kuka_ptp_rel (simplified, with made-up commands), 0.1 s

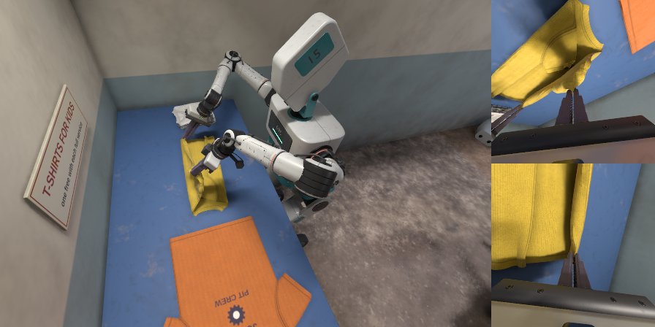R joints 120 61 -116 125 -112 69 -17, 513 -265 57, 57 -4 -82, 82 -7 57, 4. L joints 135 27 -120 112 94 -48 51, 516 35 138, 53 -27 -80, 53 84 6, 4. Torso joints 206. Base. Camera 564 619 858, -27 -60 -76, -94 33 8

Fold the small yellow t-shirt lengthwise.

R: PTP_REL {A1 0.53, A2 -0.80, A3 -0.50, A4 -1.74, A5 2.14, A6 -0.37, A7 -1.43}
R: GRIP(0.0)
L: PTP_REL {A1 -1.20, A2 -0.67, A3 0.08, A4 -2.94, A5 1.13, A6 0.21, A7 -2.71}
L: GRIP(6.1)
